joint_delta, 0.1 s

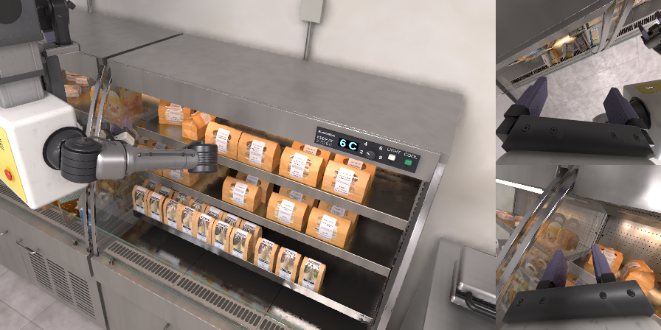R joints 76 20 -115 135 -52 -77 -106, 357 73 1356, 64 71 30, 53 -69 50, 42. L joints 15 124 26 118 -43 98 15, 288 357 1639, 14 -1 -99, -38 -92 -4, 94. Torso joints 622. Base. Camera -369 -1125 2065, 66 52 -54, 65 -76 6

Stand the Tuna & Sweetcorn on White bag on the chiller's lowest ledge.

R503500503504505500498500 L500503502495503502497500 T476 B500500500
